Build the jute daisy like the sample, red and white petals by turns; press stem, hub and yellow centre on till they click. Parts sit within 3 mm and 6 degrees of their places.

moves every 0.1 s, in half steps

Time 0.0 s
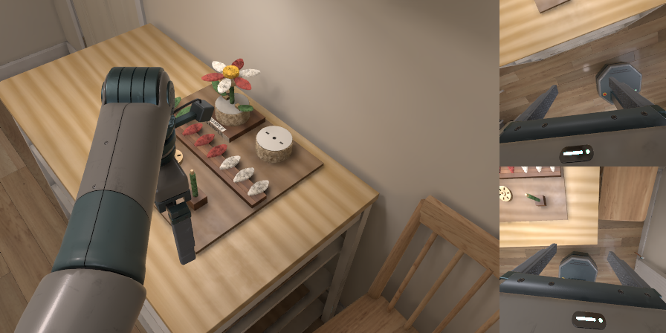C548 R468651349500600500551500414128e459595265 L355650398500600500551500414128e275602415

R499498497 L499498497
B503501497
B510505489
B521511478
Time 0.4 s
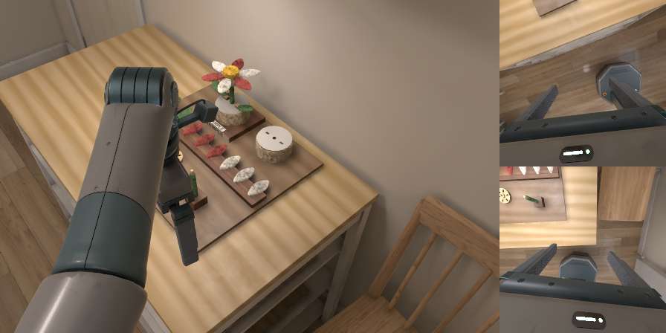C548 R471650348500600500549500413128e460595265 L359650399500600500549500413128e278603417

B531516468
B540519459
B547522451
B553524445
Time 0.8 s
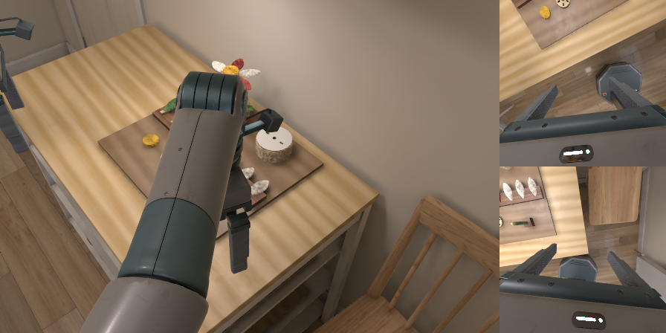C548 R493651346500600500538500407128e470595264 L389650410500600500538500407128e307602436

R499496493 B556526442
B557526441
B555525442
B552523446
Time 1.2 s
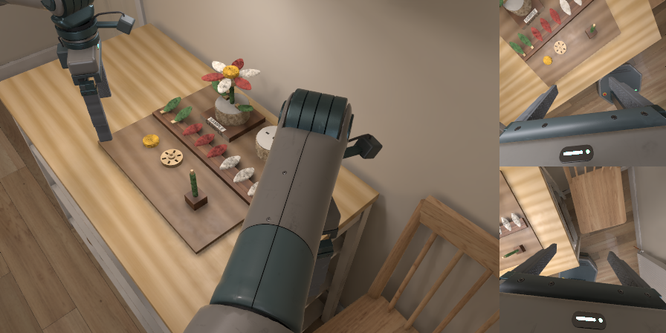C548 R522651337500600500521500402128e485595260 L431650418500600500521500402128e354602457

B546522452
B539519459
B530515467
B521510478
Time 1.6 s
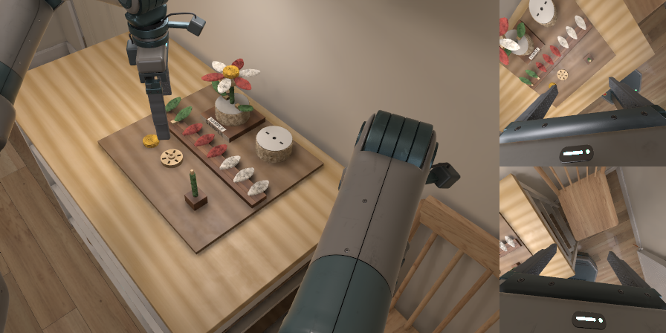C548 R540651328500600500510500401128e495594255 L458650419500600500510500401128e389602468

B510505489
hold
hold
hold
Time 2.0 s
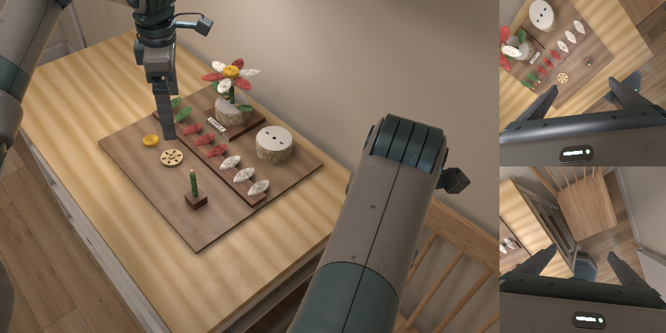C548 R540650326500600500509500400128e496594254 L460650418500600500509500400128e395603469

hold
hold
hold
hold
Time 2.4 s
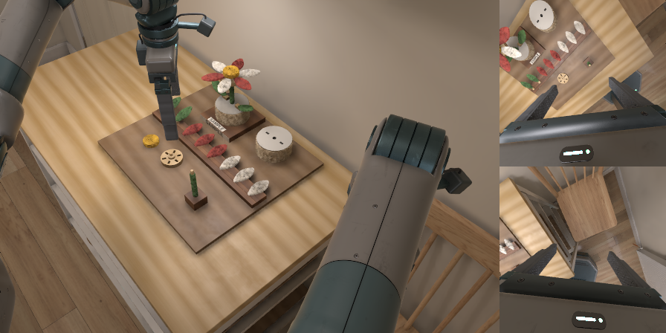C548 R541651327500600500509500400128e497595255 L461650419500600500509500400128e395602469

hold
L494502508500496500460
L491512522500492500460e492538510
L482526549500484500460e474564515
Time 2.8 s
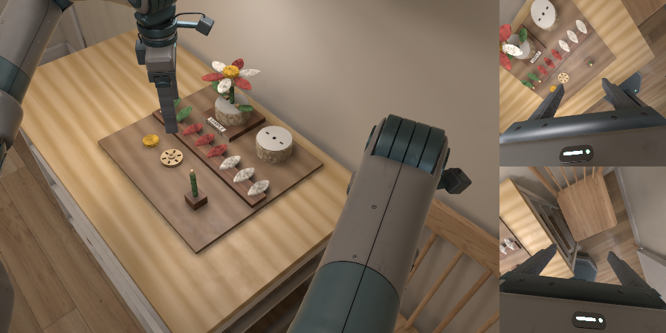C548 R541651327500600500509500400128e497595255 L460651421500600500512500401086e394604469

R498500499 L471540575500478500460e454584518
L461552599500472500460e434604518
L454560615500470500471
L451568623502470501500
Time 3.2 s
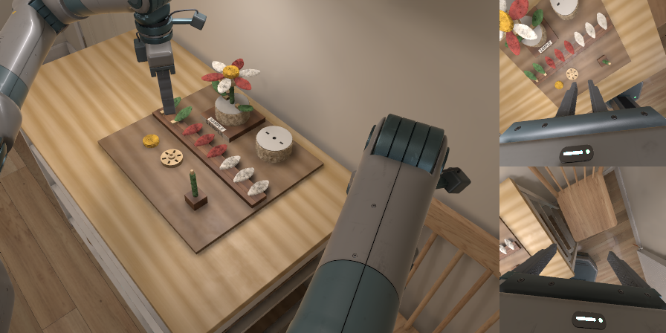C548 R541651327500600500509500400128e497595255 L454660437500600499526499404027e385621472

L452570627502470501500
L452574627502470501500e419588492
L452574627502470501500e418564488
L449576628504470502500e417546485
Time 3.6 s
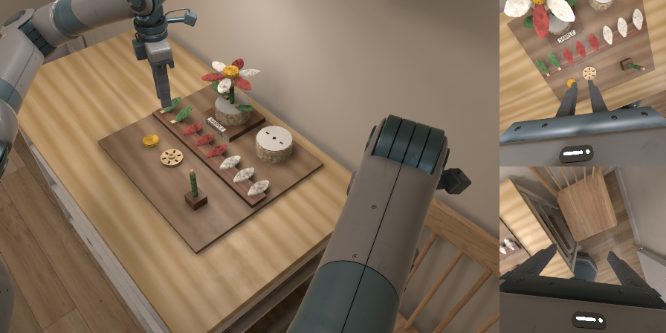C548 R541651327500600500509500400128e497595255 L447672458500600498542499409027e372637472

L448578630504470500500
L450582626504470500500
L455584620503470499500
L461582605502472501500
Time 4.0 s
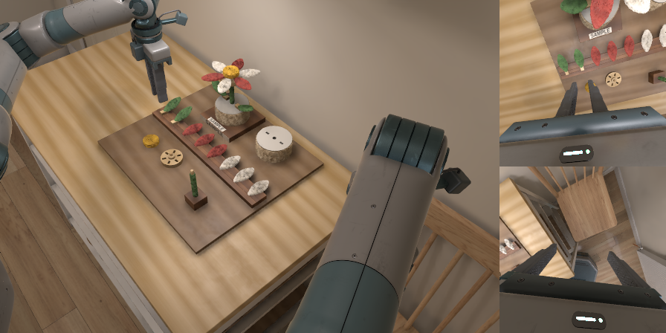C548 R541651327500600500509500400128e497595255 L439686478500600499557499418027e360643469

L469574585503474499500
L478560558504480500500
L488544534503486499500
L494524515
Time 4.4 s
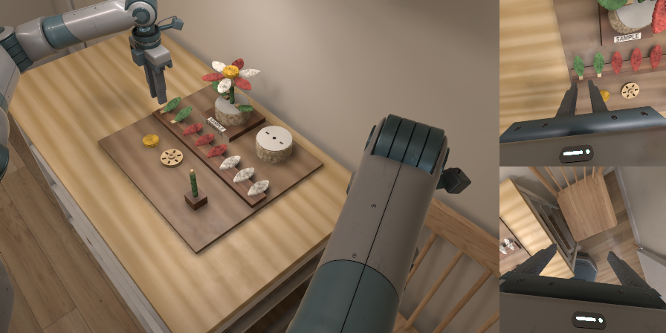C548 R541651327500600500509500400128e497595255 L436696488500600499566500425027e355645467

hold
hold
hold
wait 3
L498494495
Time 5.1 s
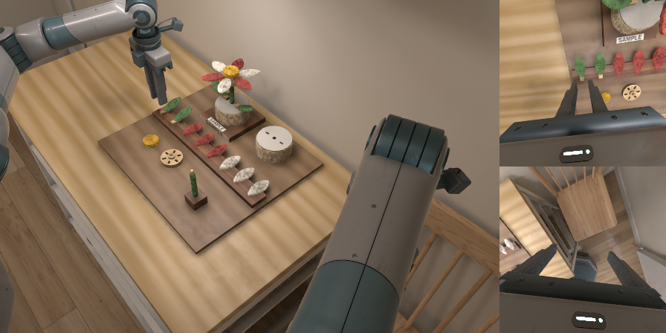C548 R541651327500600500509500400128e497595255 L436697488500600500566500425027e355645467

hold
hold
hold
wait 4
L500512500
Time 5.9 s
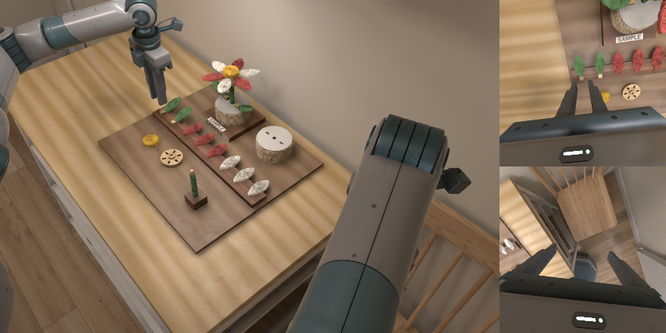C548 R541651327500600500509500400128e497595255 L436696488500600500566500425027e355645467

L499528502502500501500
L499546502
L499554502
L497552501
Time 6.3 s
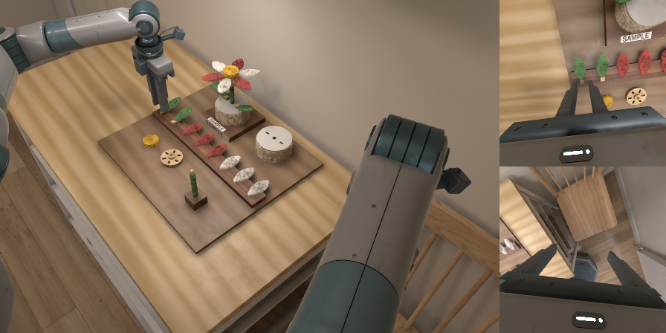C548 R541651327500600500509500400128e497595255 L436704488499600500566500425027e354645467

L498542499
L498528499
L499514497
hold
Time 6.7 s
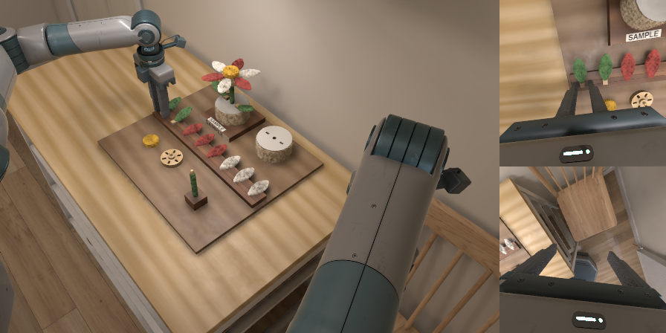C548 R541651327500600500509500400128e497595255 L436709489500600500566501425027e354645467

L499500497500500500473
hold
hold
hold
L498496499
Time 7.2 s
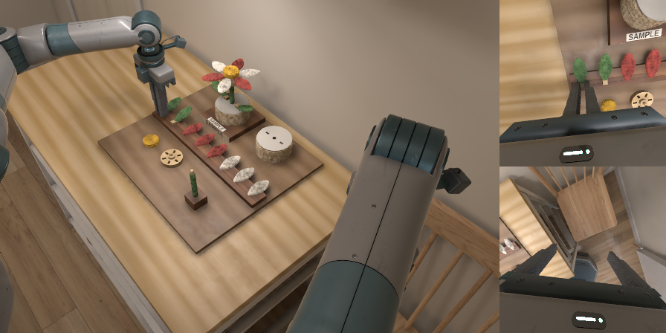C548 R541651327500600500509500400128e497595255 L436709488499600500566501425011e354645467

L498488499
L498478499
L499462497
L499446497501498498500
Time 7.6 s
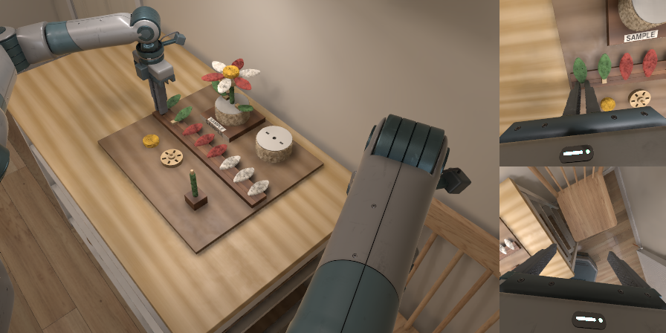C548 R541651327500600500509500400128e497595255 L436706489500600500566500425011e354645467

L504424495501492498500e513492505
L511406494500486500500e527492509
L527386487500472500500
L544374482503460499500
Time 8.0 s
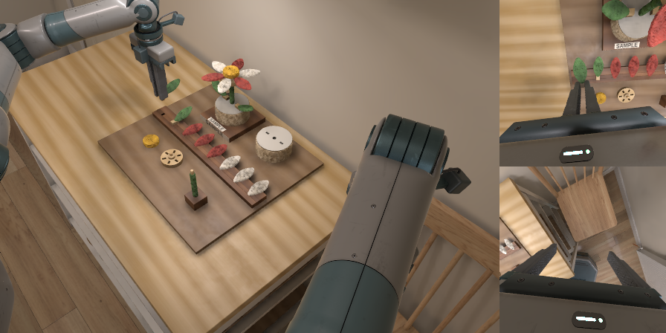C548 R541651327500600500509500400128e497595255 L439690488501600500573500432011e357643468

L563370474503450499500
L579374470503448499500
L593384465503446499500
L605396461503446499500
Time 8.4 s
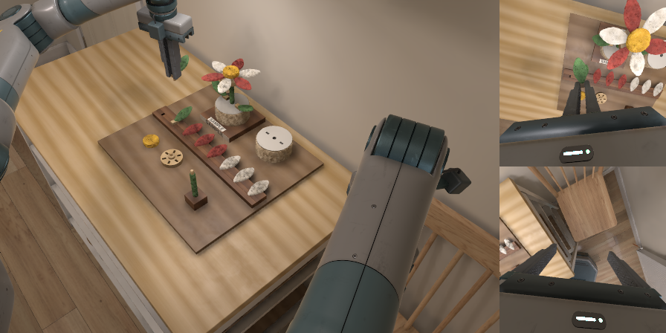C548 R541651327500600500509500400128e497595255 L452671483501600502590500456011e370634472

L613410456503446497500
L621422453503446497500
L627436449505446498500
L633452447504446500500e628418484
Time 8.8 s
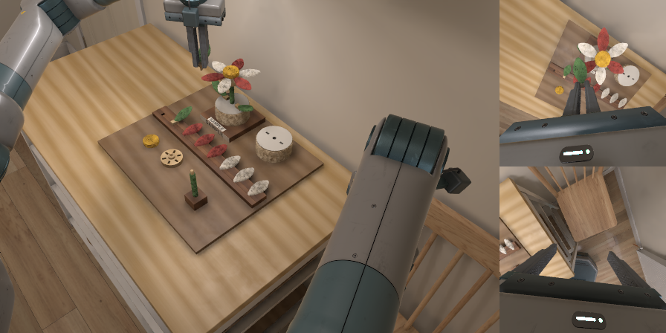C548 R541651327500600500509500400128e497595255 L472659476500600504599501486011e389621472

L637472446504446500500
L639492447503446497500
L634522449503446497500
L626550453505446498500
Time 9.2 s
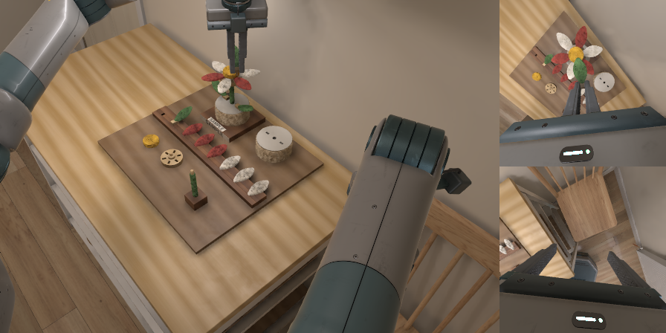C548 R541651327500600500509500400128e497595255 L495658467498600506599501516011e410610468

L608582458504446500500
L591606464504446500500
L568626472503446499500e575528475
L550636479503446497500e558534481
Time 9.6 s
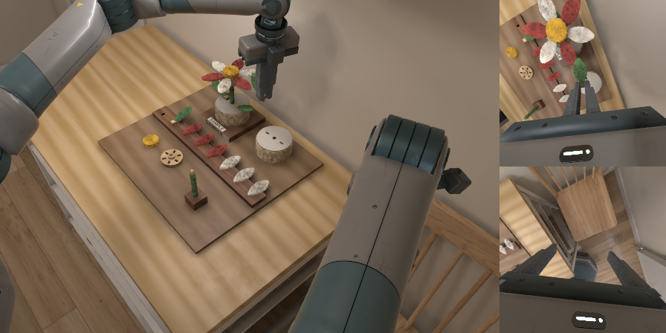C548 R541651327500600500509500400128e497595255 L510675462495600507589501546011e426611462

L529630488503450499500
L514614493503454499500
L504584495503464499500
L499556497503476499500
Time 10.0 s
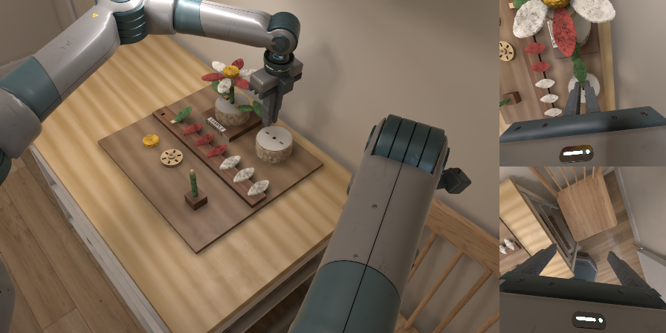C548 R541651327500600500509500400128e497595254 L513693461493600507575500566011e432616461

L499528497
L496512498500494500500
hold
hold
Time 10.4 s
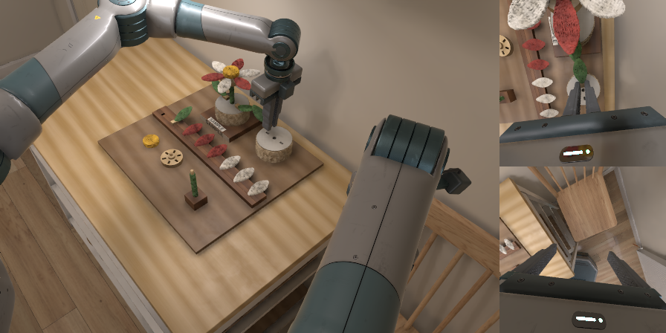C548 R541651327500600500509500400128e497595254 L513696461493599508572500569011e433618460

hold
hold
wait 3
L497502497
L496508498
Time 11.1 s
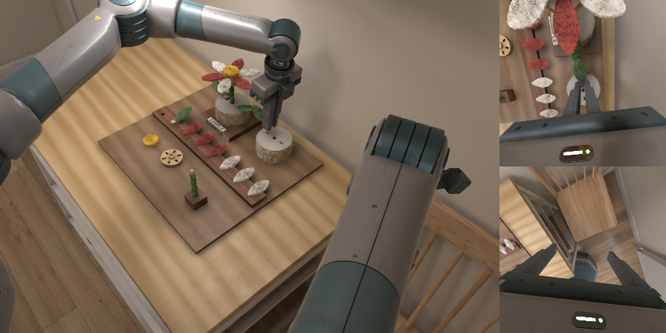C548 R541651327500600500509500400128e497595255 L513696461493599508572500569011e433618460

L496512498
L496516498
L496516498
L496516498499502497500
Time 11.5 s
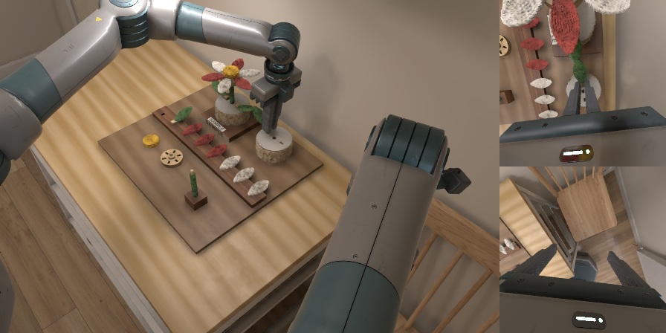C548 R541651327500600500509500400128e497595255 L513698461493599507572500569011e433619460

L497516497
L496514498
L496516498
L498498499
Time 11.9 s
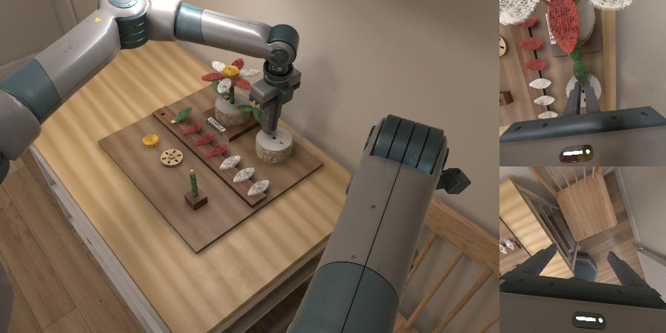C548 R541651326500600500509500400128e497595255 L513699460494599508573499568011e433619461

hold
hold
L496498498
hold
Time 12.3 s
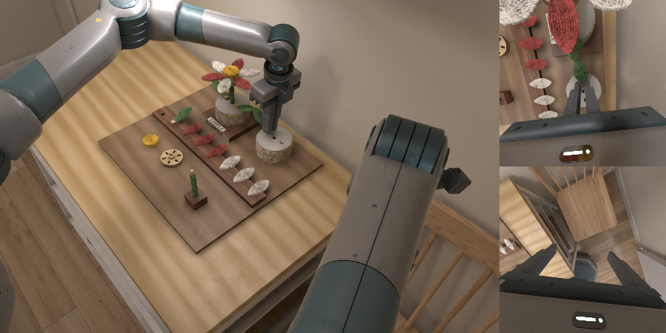C548 R541651327500600500509500400128e497595255 L513699460493600507573500569011e433619461

hold
L496492498
L496486498
L496482498
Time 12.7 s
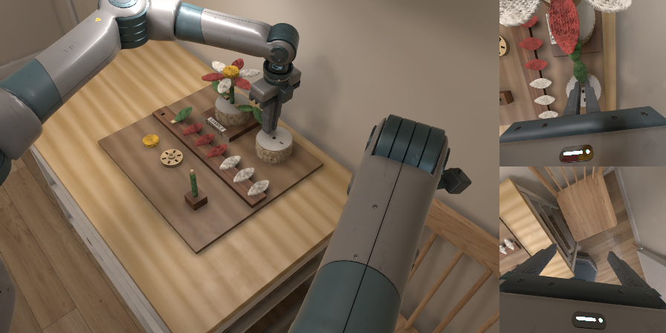C548 R541651327500600500509500400128e497595255 L513698461494600507573500569011e432619461

L496480498
hold
L499490497
hold
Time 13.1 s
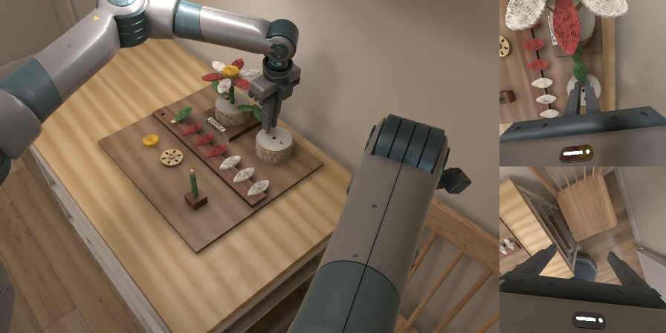C548 R541651327500600500509500400128e497595254 L513696461494600507573500569011e432619461

hold
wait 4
L496500498
L496504498
L496508498500498500500
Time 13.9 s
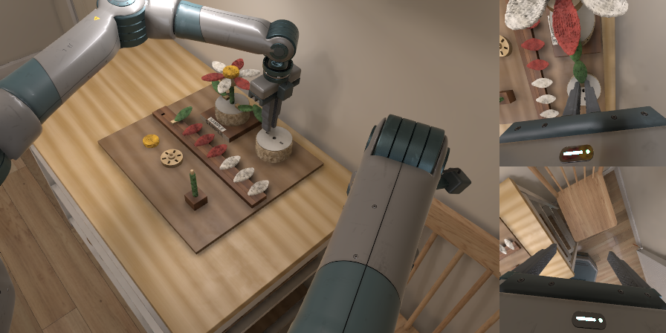C548 R541651327500600500509500400128e497595254 L512697461494600507573500569011e432619461

L498512499
L498512499
L499512497500500500500
L499514497
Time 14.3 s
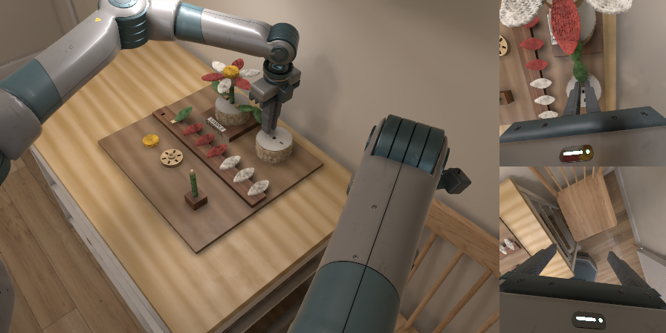C548 R541651327500600500509500400128e497595254 L513699461493599507572500569011e432619461

L499516497
L498498499500500500500
hold
hold
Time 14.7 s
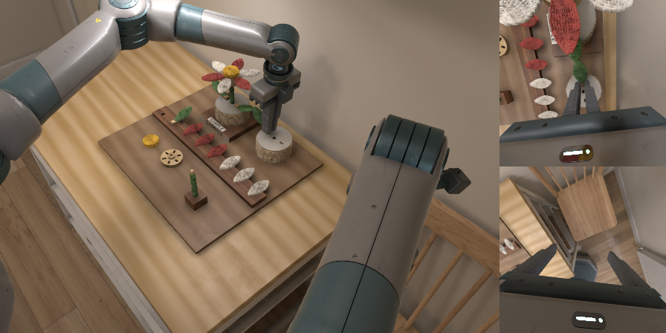C548 R541651327500600500509500400128e497595255 L513699461493600507572500569011e433620461

hold
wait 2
L496492498
L496486498
L497480497
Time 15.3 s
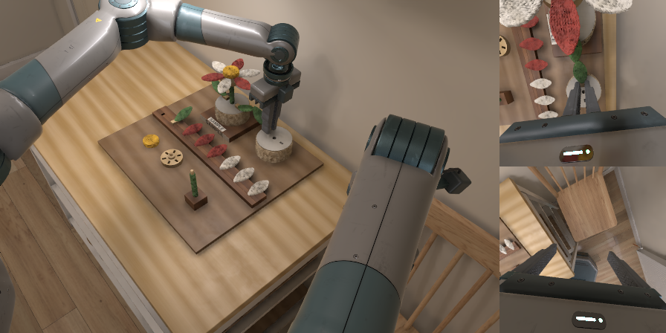C548 R541651327500600500509500400128e497595255 L512699461493599507572500569011e432620461

L499478497
L499482497
hold
hold
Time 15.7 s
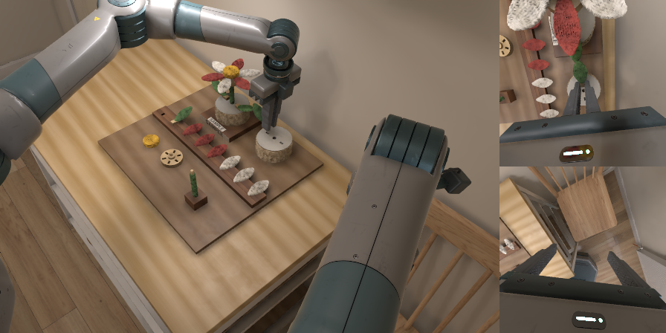C548 R541651327500600500509500400128e497595254 L512696461493600507572500569011e432619461

hold
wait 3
L497500497
L497504497
L496508498
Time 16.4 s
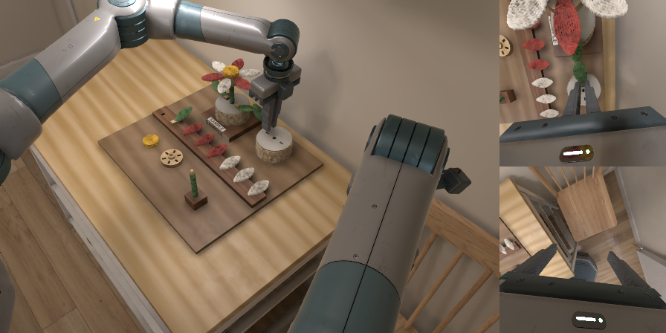C548 R541651327500600500509500400128e497595254 L512697461493600507572500569011e432619461

L496512498
L498512499
L498512499
L499512497
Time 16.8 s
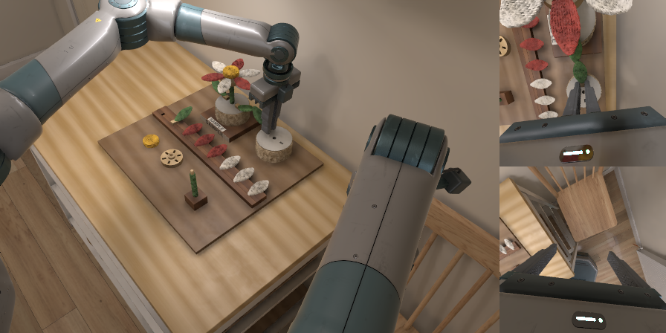C548 R541651327500600500509500400128e497595254 L512699461493599507572500569011e432620461

L499512497499500497500
L497516497
L498498499500500500500
hold
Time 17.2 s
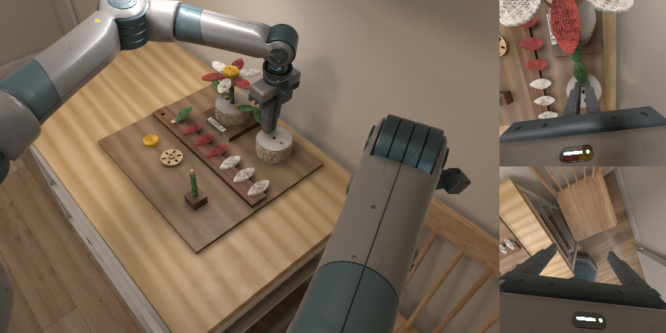C548 R541651327500600500509500400128e497595255 L512699461493599508573500569011e432620461

hold
hold
hold
hold
